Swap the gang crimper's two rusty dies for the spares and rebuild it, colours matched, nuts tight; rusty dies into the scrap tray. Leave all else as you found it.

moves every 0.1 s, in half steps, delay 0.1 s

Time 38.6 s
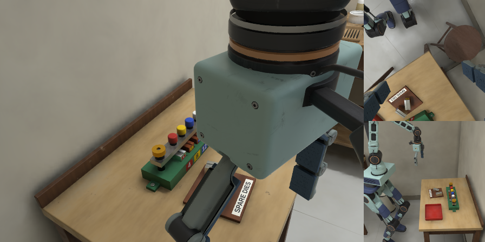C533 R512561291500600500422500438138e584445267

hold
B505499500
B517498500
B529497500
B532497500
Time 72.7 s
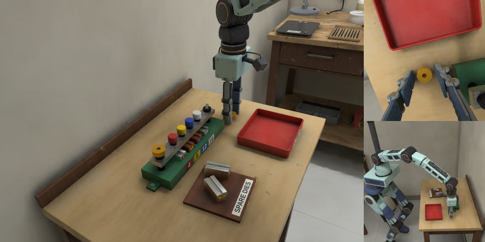C533 R526611422500600500449500414044e562504350

R500500500
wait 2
R500486500500502500500
R500466500500506500500
R499448498500528500500
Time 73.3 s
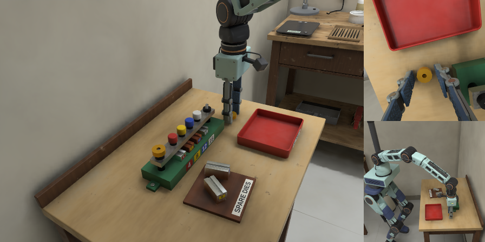C533 R526610422500600499449500414044e562504350

R496436495500558500500
R485428480500586500500
R468420462500606500500
R454428446500614500500
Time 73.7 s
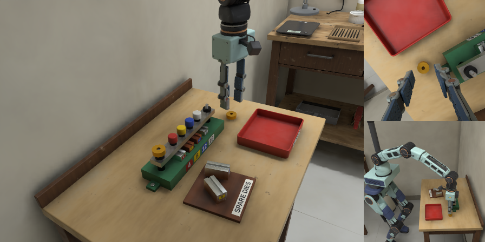C533 R524596420500600500419500441044e561495346

R447444436500616500500
R440460427500618500500
R439470424497618499500
R435478420497618499500
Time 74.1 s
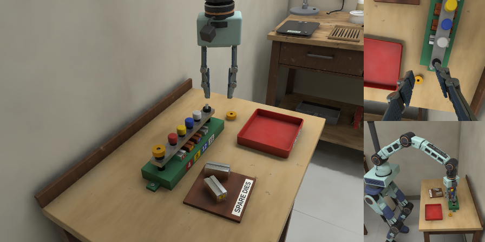C533 R513584407500600500403500523044e553483333

R433484421500618500500
R432490417500618500500
R432496417500618500500
R433502421500618500500
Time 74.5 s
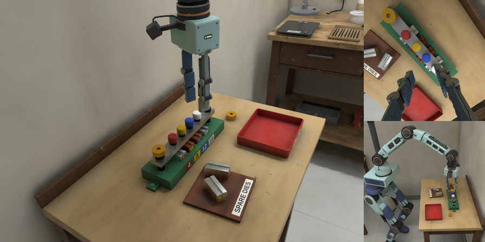C533 R499580389500600500456500590044e542477319

R433508421498618501500
R436516422498614501500
R442524429499608498500
R458536449499582498500
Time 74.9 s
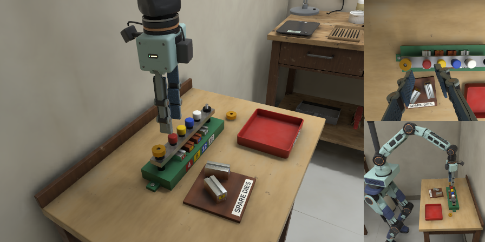C533 R485581372500600500540500591044e532477305

R479546475500544500500
R496544495499518503500e482520496
R500534500499504503460e485518499
R500522500500500500460e492512501
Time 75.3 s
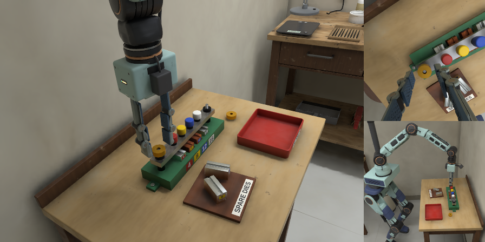C533 R479590365500600500573500568044e526482300

R500510500500500500460
R501500502500500500464
hold
hold
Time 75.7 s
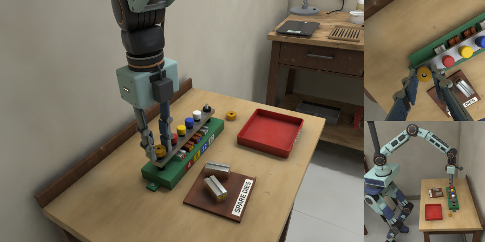C533 R479593365500600499574500568028e524484300

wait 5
R498496501
hold
hold
R498496501500452500500
R498496501501404502500
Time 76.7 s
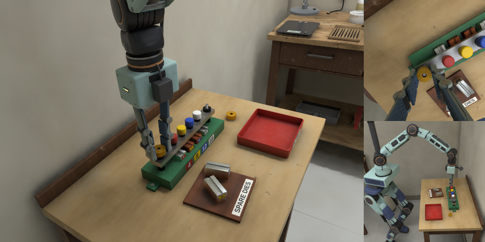C533 R479593365500600499571500571028e524484300

R500496500501386502500
R500496500501384502500
R500496500500386500500
R500496500500386500500
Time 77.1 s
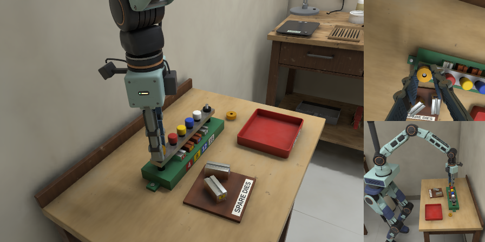C533 R479593365500600500494500600028e528481305

R500496500498386501500
R500496500498388501500
R500494500498386501500
R500494500498386501500
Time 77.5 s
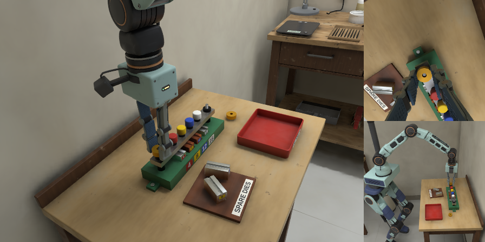C533 R479593365501600500421500562028e533480310

R500494500500384500500
R500494500501384502500
R500494500498386501500
R500494500498388501500
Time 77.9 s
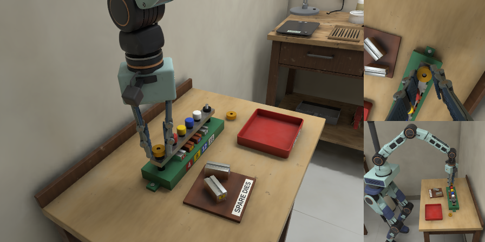C533 R479593365500600500402500480027e537479315

R500494500500386500500
R500494500501386502500
R500494500498384501500
R500494500498386501500
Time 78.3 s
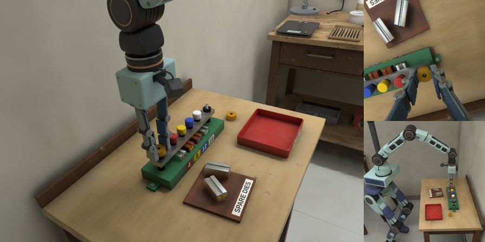C533 R479593365500600500451500413027e542479320

R500494500500388500500
R500494500500386500500
R500494500498386501500
R500494500498386501500
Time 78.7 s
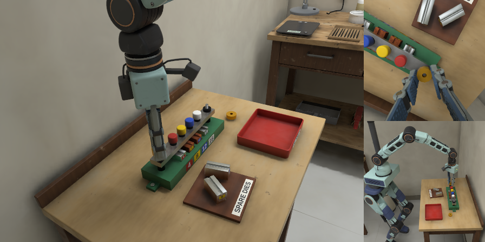C533 R479593365501600500533500406027e546480325

R500494500500386500500
R498494501500386500500
R498494501500386500500
R500494500498386501500
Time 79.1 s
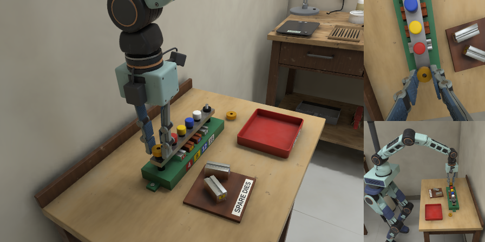C533 R479593365500600500593500463027e550482331

R500494500498386501500
R499494498500386500500
R499494498500386500500
R500494500500392500500
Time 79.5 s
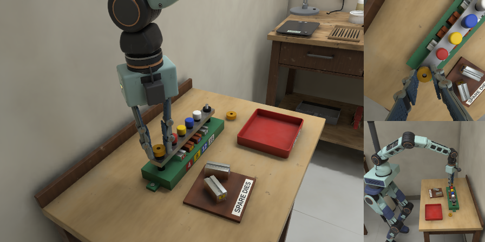C533 R479593365500600500589500546027e554485336

R500492500500434500500
R500494500500476500500
hold
hold
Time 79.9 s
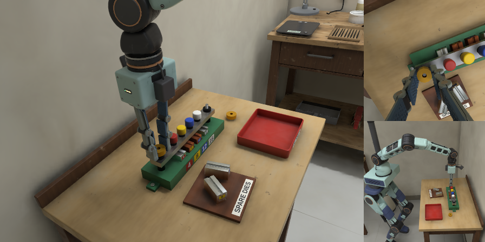C533 R479593365500600500563500578027e556487338

R500494500500500500513
hold
R500494500
hold
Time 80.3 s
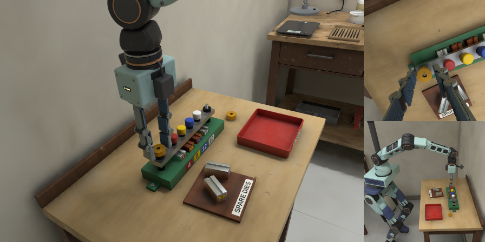C533 R479591365500600500563500578040e556487338

R501502497500510500500
R501502497500550500500
R500500500500594500500
R500500500500616500500
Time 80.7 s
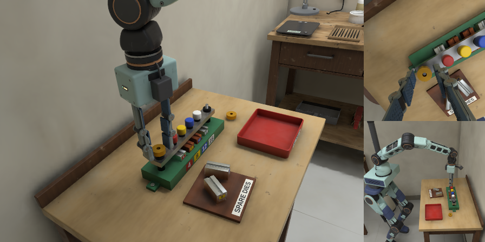C533 R479592365500600500581500559040e555486337

R500500500500618500500e487486481
R502500499500620500500
R500500500500620500500
R500500500500620500500
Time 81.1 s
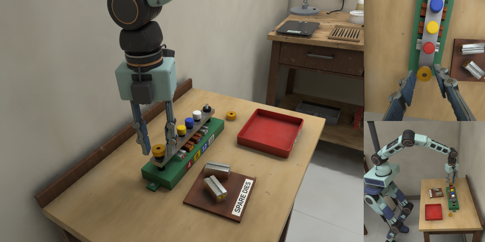C533 R479592365500600500597500475040e552483333

R500500500500620500500
R500498500500620500500
R499498498500620500500
R500500500500620500500
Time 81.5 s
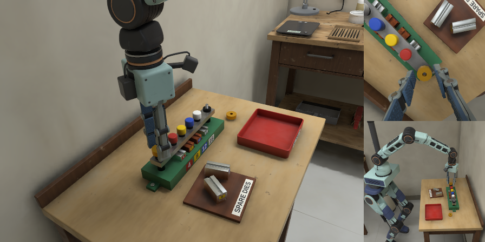C533 R479592365500600499540499408040e548480327

R500500500502618499500
R500500500502618499500
R500500500500620500500
R500500500500618500500
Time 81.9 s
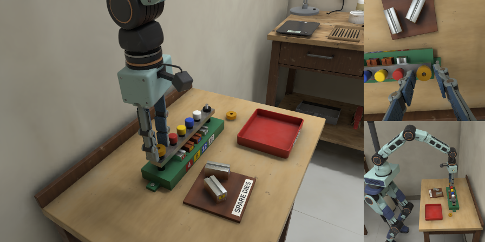C533 R479592365500600500453500412040e543479321

R500500500500618500500
R500500500500620500500
R500500500500620500500
R500500500500620500500
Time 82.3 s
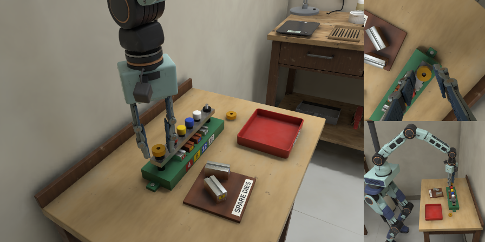C533 R479592365500600500402500481040e538478316

R500500500500618500500
R502500499500620500500
R502500499500620500500
R500500500500620500500
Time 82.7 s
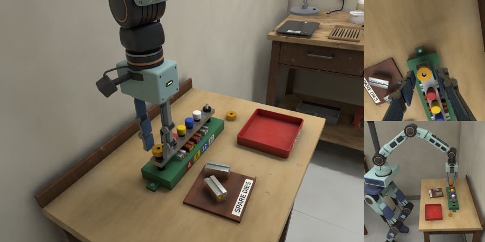C533 R479592365500600500424500565040e534479310

R500502500499620498500
R500500500499618498500
R500500500500618500500
R500500500500620500500
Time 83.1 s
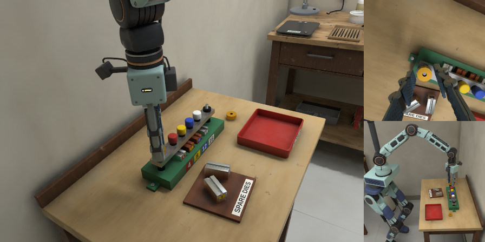C533 R479592365500600499504501600040e529481305

R500500500500612500460
R498500501502570499500
hold
hold
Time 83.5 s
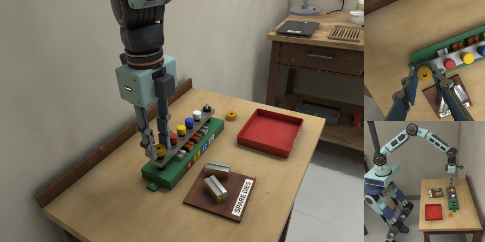C533 R479592365500600500563500577028e525483300

hold
hold
R500500500500492500500
R500500500500450500500
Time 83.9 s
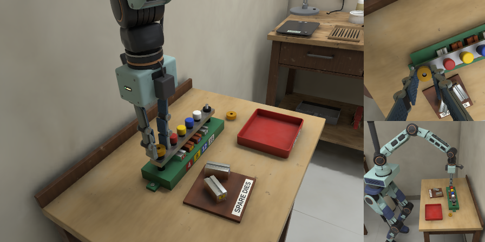C533 R479592365500600500563500578027e525483300

R500500500500404500500
R500500500500384500500
R500500500500380500500
R500500500500382500500
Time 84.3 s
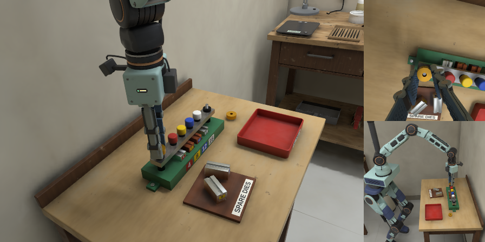C533 R479592365500600500498500600027e528481304

R500500500500382500500
R500500500500380500500
R500500500500380500500
R500500500500380500500
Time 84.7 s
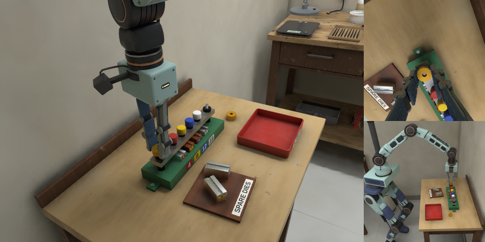C533 R479592365500600500421500562027e533479309

R500500500500380500500
R500500500500380500500
R500500500500380500500
R498500501500380500500
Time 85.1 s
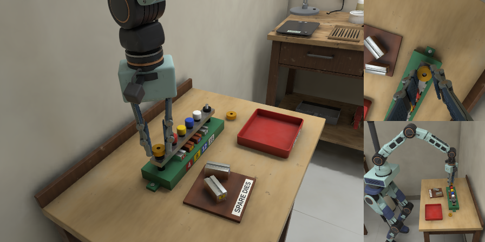C533 R479592365500600500403500476027e538478314

R498500501499380498500
R498500501499380498500
R498500501500382500500
R498500501500382500500
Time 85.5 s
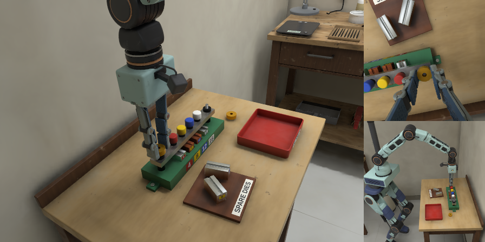C533 R479591365500600500458500409027e542478320

R498500501500380500500
R498500501500380500500
R498500501498380501500
R498500501498380501500
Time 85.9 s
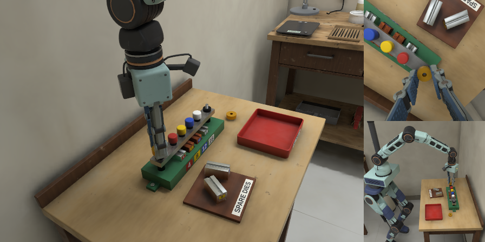C533 R479591365500600500545500411027e546479326

R497500499500382500500
R497500499500382500500
R497500499499380498500e521520531
R497500499497380499500
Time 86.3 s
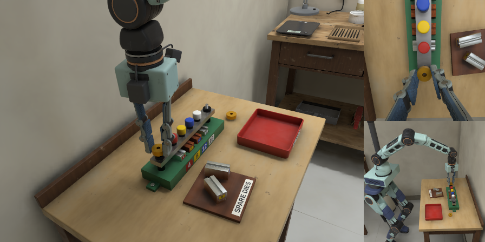C533 R479591365500600500598500479027e551482331

R499500498497382499500
R499500498500380500500
R499502498500386500500
R500502500500428500500
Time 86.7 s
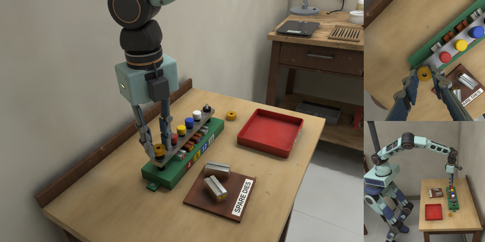C533 R479591365500600500578500562027e555486337

hold
hold
hold
R500502500500500500513
hold
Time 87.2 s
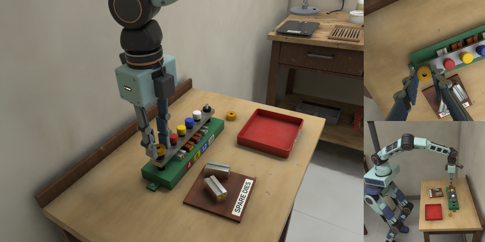C533 R479591365500600500563500577027e557487339

hold
R500500500
hold
hold
R500500500500528500500
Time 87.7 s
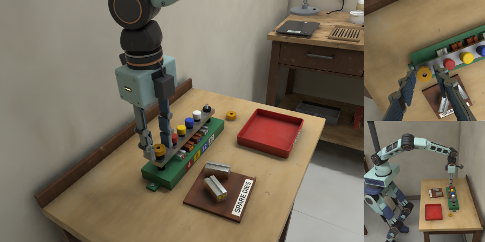C533 R479591365500600500563500578040e557487339

R500500500500574500500
R500498500500606500500
R500498500500618500500
R500500500500620500500
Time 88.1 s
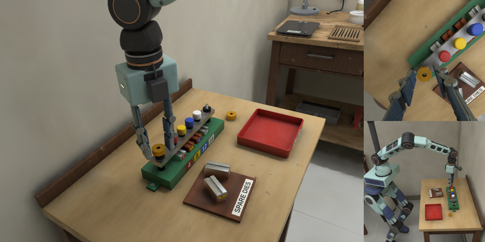C533 R479591365500600500592500540040e554485336

R500500500500620500500
R500500500500620500500
R500500500500622500500
R500500500500620500500
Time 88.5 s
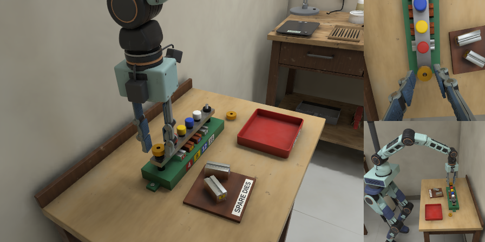C533 R479591365500600499589500454040e550482331

R500498500500620500500
R500500500500620500500
R500500500500620500500
R500500500500618500500
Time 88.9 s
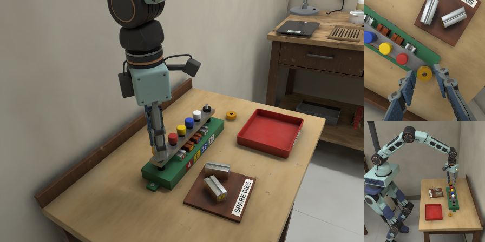C533 R479591365500600499518499402040e546479325

R500500500500618500500
R499500498500620500500
R499500498499620498500
R500500500499620498500
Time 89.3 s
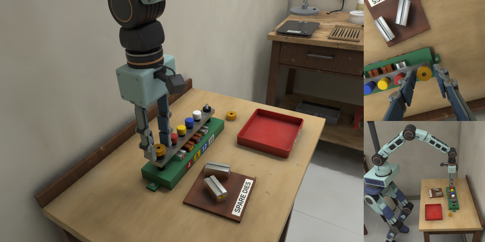C533 R479591365500600499435499424040e541478319

R501500502500618500500
R500500500502620499500
R500500500500620500500
R500500500500618500500
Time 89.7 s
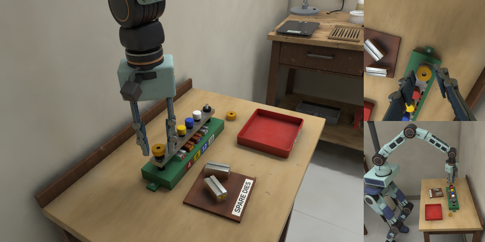C533 R479591365500600500400500505040e536478313

R503500501500618500500
R499500498500618500500
R499502498500618500500
R500502500499618498500
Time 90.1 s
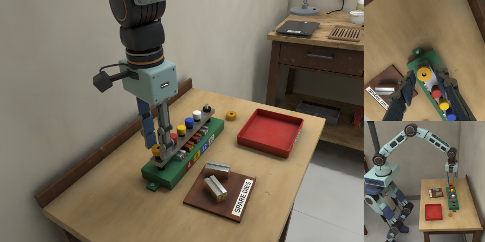C533 R479591365500600499441500581040e532479308

R500500500499620498500
R500500500500620500500
R500500500500618500500
R500500500500594500460
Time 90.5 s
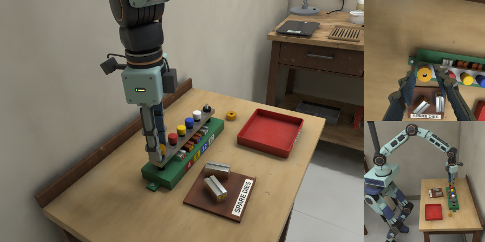C533 R479591365500600499525501597040e527482303

R500500500500546500500
hold
hold
hold
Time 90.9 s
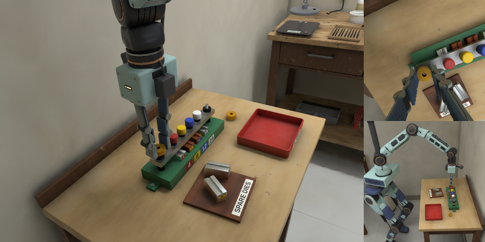C533 R479591365499600499564501577027e525483300

hold
R500500500500472500500
R500500500500426500500
R500500500500392500500
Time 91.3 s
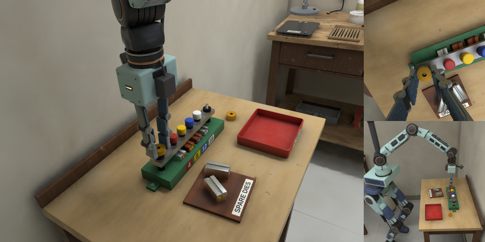C533 R479591365500600500557501582027e526483301

R500500500500380500500
R500500500500380500500
R500500500500382500500
R500500500501382502500
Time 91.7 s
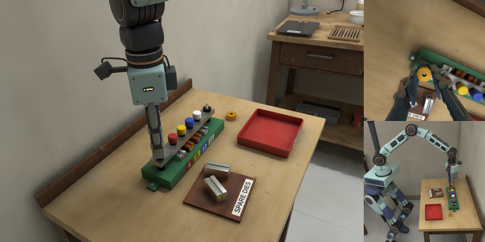C533 R479591365500600499476501597027e530480306

R500500500501380502500
R500500500500380500500
R500500500501380502500
R500500500501380502500
